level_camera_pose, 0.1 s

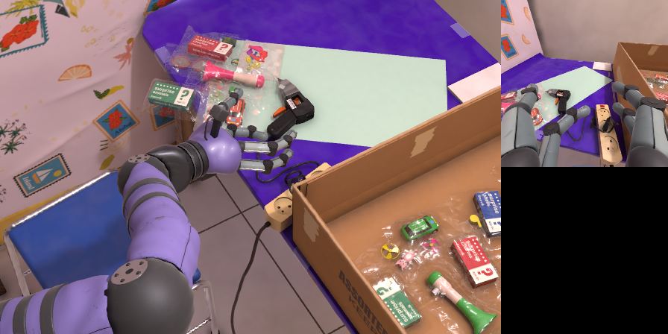R 40 1002 809, 72 28 63, 67 -5 -74, 111, tips 18 -77 146, 18 50 147, -18 54 147, -18 1 140. Camera 1184, 1 81 59, 100 -1 0
R510751452572528563567495426111t500500500i500500500m500500500r500500500

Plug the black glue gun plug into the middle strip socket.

done
